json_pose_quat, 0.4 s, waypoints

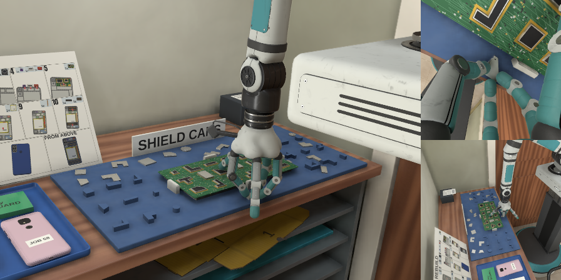R 425 -65 28, 0 0 -100, -49 -87 0, 15, tips 0 -15 145, 110 -36 132, 10 12 146, -10 13 146, -110 -36 132. Base. Camera -129 623 474, 66 -66 -36, -69 -72 5
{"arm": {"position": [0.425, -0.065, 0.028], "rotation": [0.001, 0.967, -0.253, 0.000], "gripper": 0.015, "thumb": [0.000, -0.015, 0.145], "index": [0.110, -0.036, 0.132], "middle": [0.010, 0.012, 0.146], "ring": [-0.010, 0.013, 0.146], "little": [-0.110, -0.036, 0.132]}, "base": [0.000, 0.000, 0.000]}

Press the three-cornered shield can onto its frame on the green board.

{"arm": {"position": [0.430, -0.066, 0.062], "rotation": [0.001, 0.968, -0.251, 0.000], "gripper": 0.001, "thumb": [0.000, -0.010, 0.143], "index": [0.100, -0.032, 0.140], "middle": [0.006, 0.008, 0.144], "ring": [-0.006, 0.009, 0.144], "little": [-0.100, -0.033, 0.139]}}
